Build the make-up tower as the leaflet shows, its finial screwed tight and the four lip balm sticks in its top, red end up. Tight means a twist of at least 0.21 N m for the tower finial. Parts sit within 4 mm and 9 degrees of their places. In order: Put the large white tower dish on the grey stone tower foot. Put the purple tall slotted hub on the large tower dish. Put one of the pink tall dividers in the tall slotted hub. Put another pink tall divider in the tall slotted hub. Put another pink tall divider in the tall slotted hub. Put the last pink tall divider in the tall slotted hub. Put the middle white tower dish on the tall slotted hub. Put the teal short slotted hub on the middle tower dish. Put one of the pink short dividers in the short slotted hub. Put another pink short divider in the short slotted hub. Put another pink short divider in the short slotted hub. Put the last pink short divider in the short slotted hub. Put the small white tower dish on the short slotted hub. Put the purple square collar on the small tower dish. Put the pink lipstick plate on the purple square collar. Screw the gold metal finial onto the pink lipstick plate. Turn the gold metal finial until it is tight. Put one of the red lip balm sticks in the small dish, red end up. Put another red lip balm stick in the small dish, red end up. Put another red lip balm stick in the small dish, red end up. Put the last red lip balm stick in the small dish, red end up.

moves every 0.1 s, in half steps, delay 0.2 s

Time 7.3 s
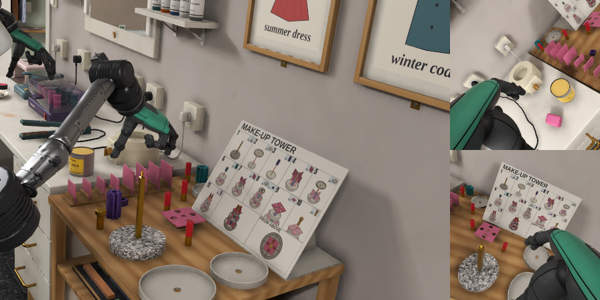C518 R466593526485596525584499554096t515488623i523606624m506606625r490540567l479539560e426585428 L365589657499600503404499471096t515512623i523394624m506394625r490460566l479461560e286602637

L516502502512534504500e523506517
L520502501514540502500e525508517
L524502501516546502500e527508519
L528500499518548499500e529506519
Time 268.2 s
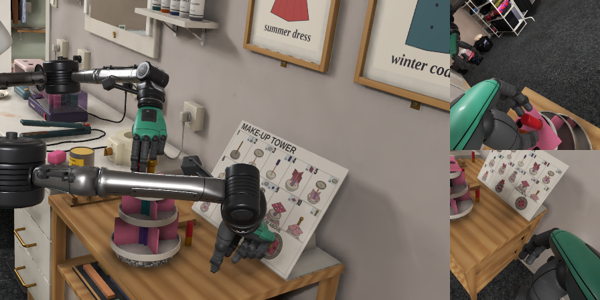C518 R511615459475596516556501583038t515521624i523574625m506573625r490540566l479539560e429572433 L460611548498600496489503599030t514475625i524431626m506431625r490459561l478460556e397580622

L500468500r500500502l500500502
L504444502r500500501e502468492
L526438513500496500500r500500501
L551444526502492500500
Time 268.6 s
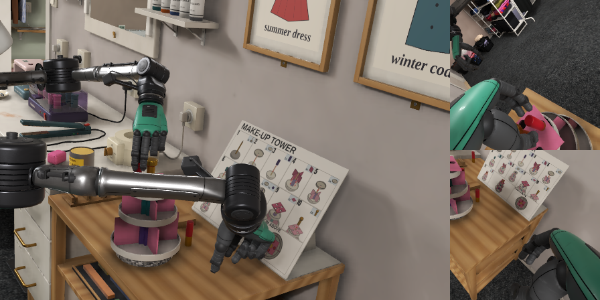C518 R511615459475596516556501583038t515521624i523574625m506573625r490540566l479539560e429572433 L461606548498600496489503599030t514476625i524431626m506431625r490460565l478461559e397579622

L575460538502490500500
L585478543502488498500
L581514542502486498500
L571546538502484498500
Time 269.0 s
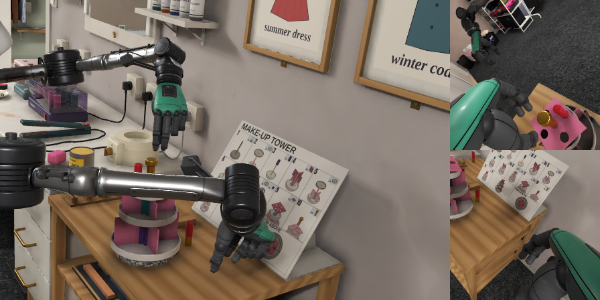C518 R511615459475596516556501583038t515521624i523574625m506573625r490540566l479539560e429572433 L473596554498600497484503599030t514476625i524431626m506431625r490460566l478461559e400572614

L551576528502484498500
L535596519504486498500e504536500
L524606513504488498500e500542510
L522604511502488498500e498546506
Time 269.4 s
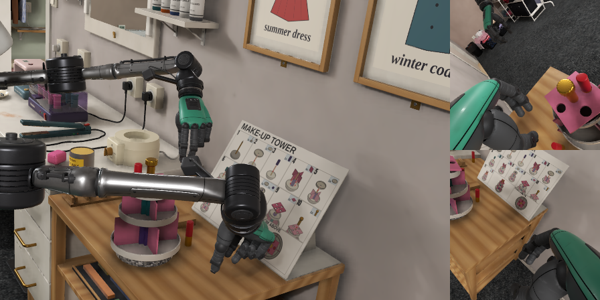C518 R511615459475596516556501583038t515521624i523574625m506573625r490540566l479539560e429572433 L487607560498600497473502596030t514476625i524431626m506431625r490460566l478461559e404574604

L520604509502488498500e500548502
L520600509502488498500e502544494
L516586510500490498500e502538490
L512564508500492498500
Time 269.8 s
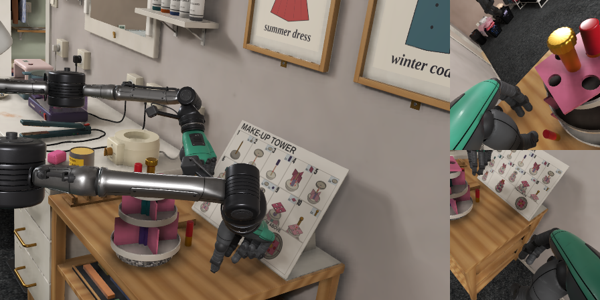C518 R511615459475596516556501583038t515521624i523574625m506573625r490540566l479539560e429572433 L491630563499600499464500593030t515476625i524431626m506431625r490460566l478461559e405583604

L506534504
L502512500502498500500
hold
hold
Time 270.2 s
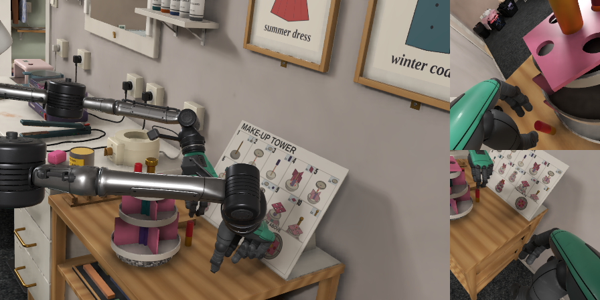C518 R511615459475596516556501583038t515521624i523574625m506573625r490540566l479539560e429572433 L494642564500600499460501592030t515476625i524431626m506431625r490460566l478461559e405590602

L500514500
L500530500
L500536498
L500532498
